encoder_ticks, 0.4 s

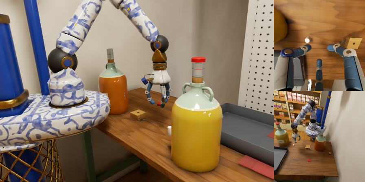R joints -27 30 -37 120 30 39 -120, 449 -27 890, 0 1 -100, 0 100 1, 50, tips 0 -33 146, 29 17 146, -29 16 147. Torso joints 535. Base. Camera 205 -844 1208, 16 94 -30, 98 -19 -5
1741,2390,1623,3413,2384,2495,679,50,0,-33,146,29,17,146,-29,16,147,535,0,0,2048

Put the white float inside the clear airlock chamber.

1883,2497,1697,3342,2443,2455,574,51,0,-33,146,29,16,146,-29,16,147,535,0,0,2048
